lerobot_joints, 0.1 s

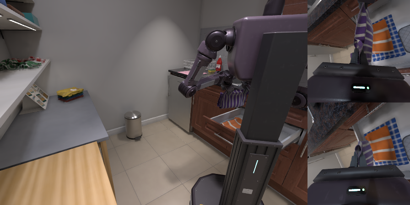R joints 0 8 -30 109 43 -76 59, 505 -134 941, 50 -3 -87, -83 -32 -46, 4. L joints 4 26 -43 116 -14 -63 -9, 449 9 948, 55 -29 -78, -83 -32 -46, 5. Torso joints 849. Base. Camera -796 366 1356, 90 19 -39, 20 -98 -2
{"right_j1.pos": -0.1, "right_j2.pos": 8.1, "right_j3.pos": -29.7, "right_j4.pos": 108.6, "right_j5.pos": 43.0, "right_j6.pos": -75.6, "right_j7.pos": 59.0, "right_grip.pos": 4, "left_j1.pos": 3.8, "left_j2.pos": 25.6, "left_j3.pos": -42.6, "left_j4.pos": 116.0, "left_j5.pos": -14.5, "left_j6.pos": -63.1, "left_j7.pos": -9.2, "left_grip.pos": 5, "t1.pos": 849.0, "forward.pos": 0.0, "left.pos": 0.0, "turn_left.pos": 0.0}

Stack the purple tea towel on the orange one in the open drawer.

{"right_j1.pos": -3.3, "right_j2.pos": 6.1, "right_j3.pos": -23.8, "right_j4.pos": 109.3, "right_j5.pos": 37.5, "right_j6.pos": -76.1, "right_j7.pos": 55.0, "right_grip.pos": 0, "left_j1.pos": 6.1, "left_j2.pos": 24.4, "left_j3.pos": -49.7, "left_j4.pos": 114.2, "left_j5.pos": -6.7, "left_j6.pos": -65.4, "left_j7.pos": -8.1, "left_grip.pos": 0, "t1.pos": 849.1, "forward.pos": 0.0, "left.pos": 0.2, "turn_left.pos": 0.0}
